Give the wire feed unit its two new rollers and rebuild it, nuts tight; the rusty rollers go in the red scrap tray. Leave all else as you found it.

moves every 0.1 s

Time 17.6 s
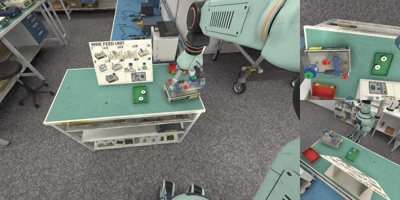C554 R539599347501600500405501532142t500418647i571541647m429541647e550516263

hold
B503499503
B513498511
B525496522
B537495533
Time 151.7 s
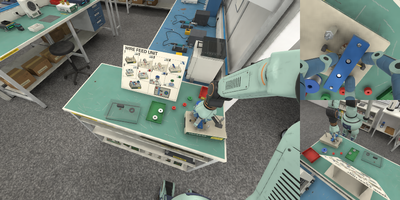C554 R568652324500600500402500519042t500471646i525514647m475514647e561521271

Rt500505500i495498500m505497500
hold
Rt500505500i495498500m505497500
Rt500499500i495497500m505497500
Ri500499500m506496500
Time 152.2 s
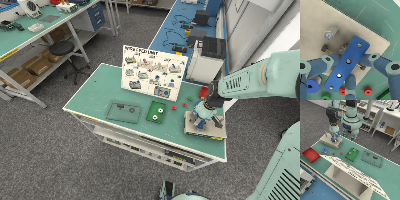C554 R568652324500600500402500519034t500473647i520512647m480512648e561521271

Rm506496499
Rm506496499
Rm506495499
Rm506495499
Rm506495499
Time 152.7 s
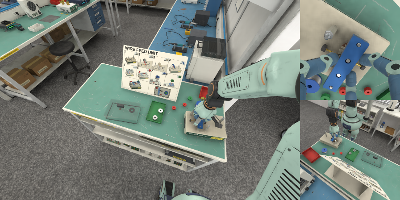C554 R568652324500600500402500519031t500471647i521512647m485511648e561521271

Rm507494499
Rm507494498
Rm507493498
Rm508492498
hold
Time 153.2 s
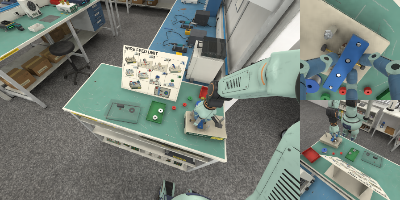C554 R568652325500600500402500519029t500471647i521512647m490510649e561521271

Rt500503499i498499499m504494497
Rt500506498i494496497m508491494
Rt500509497i490494496m511489491
Rt500511496i489494495m513488490
Ri492495497m511488492
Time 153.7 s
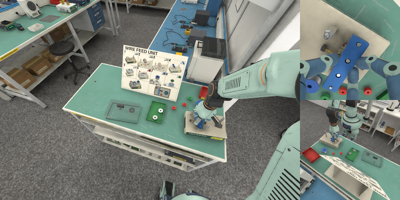C554 R568652324500600500402500519021t500472647i513510644m495510646e561521271

Ri496495498m508488494
Ri500495499m504487495
Ri500494499
hold
R500497500
R499495501i500494499m503486496
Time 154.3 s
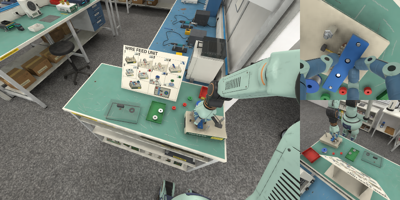C554 R568652324500600500402500519020t500472647i513510644m496509646e561521270

R499494501
R500494500
R501494500t500512496i501495499m501487496
R500495500
R500494500
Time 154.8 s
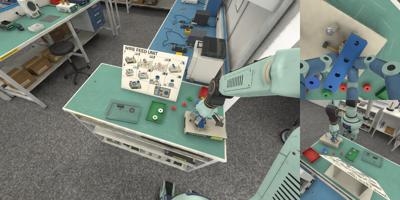C554 R568649325500600500402500519019t500471647i514508644m497507646e560520269

R500494500
R500494500
R500494500
R500494500t500513495i501495500m500488497
R500495500
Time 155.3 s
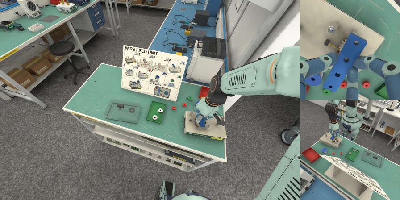C554 R568645325500600500402500519020t500471647i514507644m497507646e560518266

R500497500
hold
hold
R497492500499501500500
R491485501499503499500
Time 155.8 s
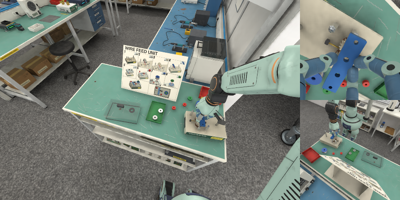C554 R567643325500600500402500520020t500470647i514507645m497507646e559518265

R477486503499505499500
R464492504499507499500
R456504506498507498500
R452515507498508498500
R455526506498509498500
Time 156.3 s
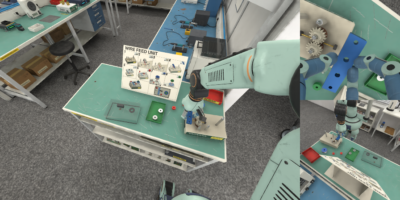C554 R548643327503600497405504532020t500470647i514507645m497507646e552519268

R460533505499508498500
R468539504499508499500
R475544504499508499500
R484543503500506499500
R492538501500504499500
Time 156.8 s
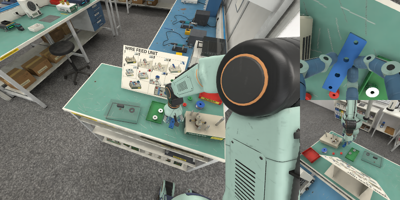C554 R532664330507600494411509545020t500470647i514507645m497507646e542532283

R497527500
R499516500
R500507500
R501503499t500510497i501497499m500492498
Rt500504499i500499500m500497500
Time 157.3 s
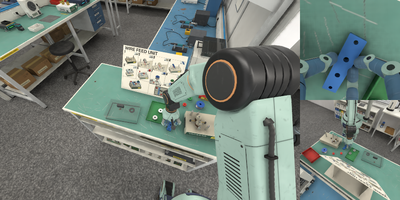C554 R531673330507600494412509546020t500470647i514507645m497507646e541537288

R500501500t500499500i501501500m499501500
Rt500497500i503502500m497501500
Rt500495500i505502501m495502500
Rt500494499i509505501m479508500
Rt500497499i508505501m475510500
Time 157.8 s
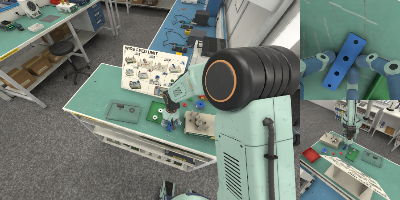C554 R531673330507600494412509546030t500465647i518510645m492509645e541537289

Rt500502499i506505501m474509499
Rt500507500m480507500
Rt500507500m486504500
Ri502501501m492502501
R500500500500501500500m496501502
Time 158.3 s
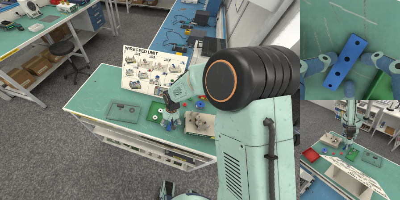C554 R531673330507600494412509546049t500470647i524514646m465518644e541537288

Rm500500502
R500501500500500500500m502499502
Rm504498502
Rm506498502
R500501500m507497501
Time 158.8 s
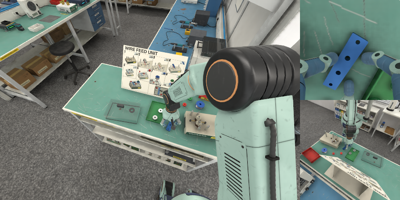C554 R531672330506600495412508547048t500470647i525514647m467517647e541537288

R500495499m508497501
R501486498t500505500i496498500m507498500
R506474499500498500500m507497499
R513467498500497501500t500505500i496498500m507497499
R522465496500495502500t500504500i497498500m506497499
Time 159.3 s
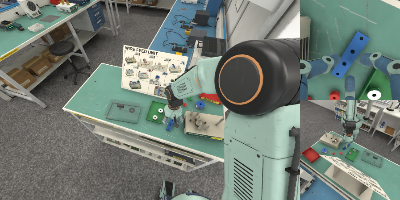C554 R534662329506600495411508545035t500475647i522513647m477513647e544530282

R531465493501493502500t500503499i496498498m505497498
R538469492501491502500t500501500i498499500m502499500
R542473492501491502500t500503499i496498499m504498499
R544479492501491502500t500499501i501501501m499501501
R544483492501491501500i501500501m500500501
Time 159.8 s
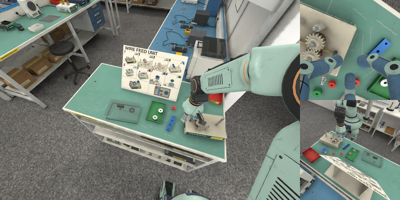C554 R555646325502600498405502530026t500479646i518511646m482511646e555519268

R540491492501492501500t500499501
R533497493501493501500
R521503496501494501500
R510506498
R504505499
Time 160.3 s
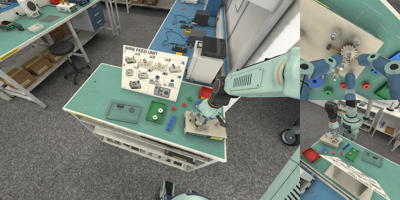C554 R569645322499600500402499519029t500478647i520511647m481511647e560517265

R501503500
hold
R500500500500499500500
R500500500
hold
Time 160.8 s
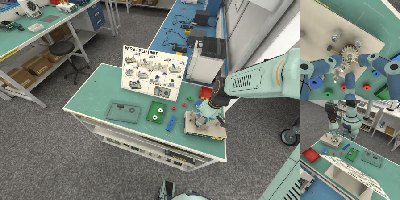C554 R570646322499600500402499518029t500478647i520511647m481511647e561518265

R500501500
R500503500
R500506500
R500511501
R500514501
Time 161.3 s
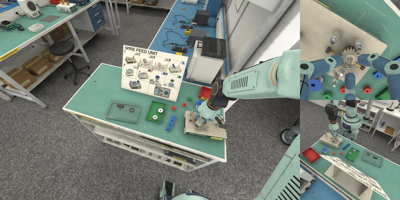C554 R570649322499600500402499518029t500478647i520511647m481511647e561519267

R500515500
R500513500
R500510500
R500507500
R500505499m499500500
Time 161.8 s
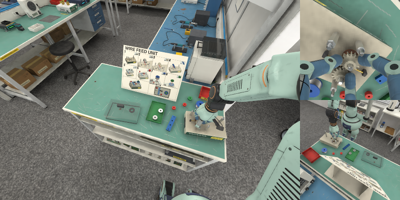C554 R570654323499600501402499518028t500478647i520511647m482511646e562522271

R500505499t500506500i495497500m503498501
Rm502498501
Rt500506499i495497499
Rt500506499i494497499m502498501
Rt500501500i498499499m503498501
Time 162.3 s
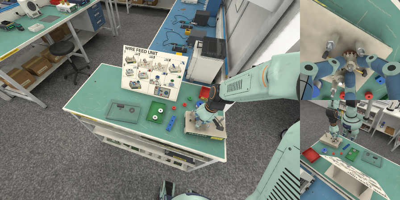C554 R570654323499600501402499518020t500483647i517511648m485509646e562522271

Rt500501500i497497499m501500500
R500505499t500504497i493495496m505497497
Rt500508496i488492494m509495495
R500504499t500509495i487492493m510494494
R500500499
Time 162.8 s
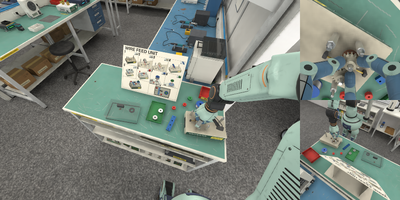C554 R570654322499600500402499518020t500483646i517511647m485509646e562522271

R500495499
R500486499
R500479499
R500481500
R500487500
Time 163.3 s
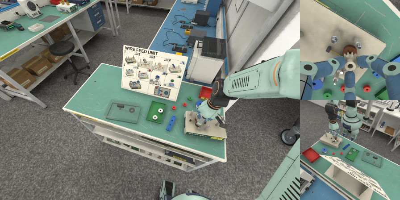C554 R570647322499600500402499518020t500483646i517511647m484509646e561518266

R500493500
R500497500
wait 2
R500500500
hold
R501499501
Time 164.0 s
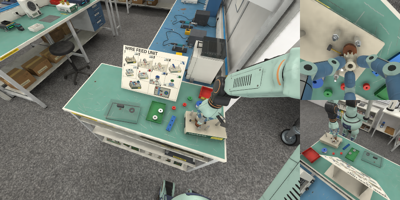C554 R570645322499600500402499518020t500483646i517511647m484509646e561517265

R504495504500501500500
R509492508500502500500
R517494515500504500500
R525498522500505500500
R532504529500506500500
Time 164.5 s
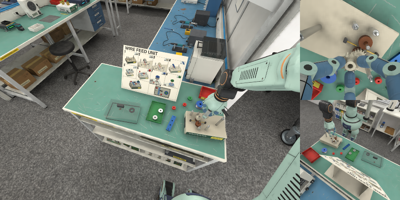C554 R579643330499600500403499525020t500483646i517511647m484509646e563519267

R535509532500506500500
R535514532500506499500
R534517531501506499500
R533521530501506499500
R532524529501506500500
